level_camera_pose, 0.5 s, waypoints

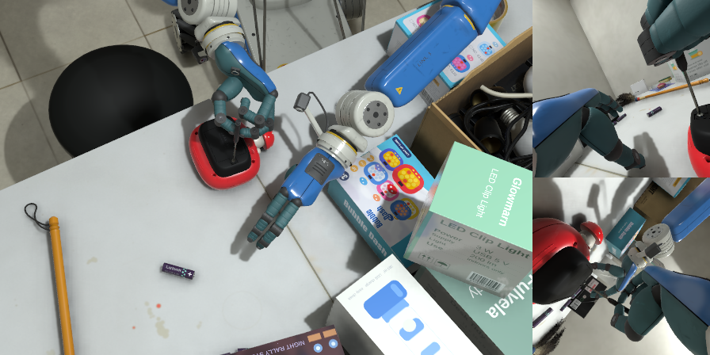R 23 1160 635, -26 14 -96, 97 1 -26, 0, tips 17 36 107, 19 54 108, 7 44 65. L 70 1239 533, -53 76 -38, 28 58 77, 85, tips 15 3 124, 21 -97 125, 4 -97 125. Base. Camera 1289, 5 90 44, 100 -6 0
R506790409474514404597501474000t500500500i500500500m500500500 L517810383447576462528558577085t500500500i500500500m500500500 B500500500

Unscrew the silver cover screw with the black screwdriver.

R506791409507514401600501507000t503516491i503486490m500501498
